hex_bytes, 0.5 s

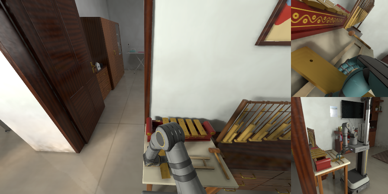R 130 796 349, 2 97 24, 100 -4 7, 52, tips 12 8 105, 18 72 105, 3 73 105. Base. Camera 818, 0 55 84, 100 0 0

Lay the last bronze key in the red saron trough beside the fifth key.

92782A3C38008008008B480080E7F48007F37F27FE7E77F9800800800
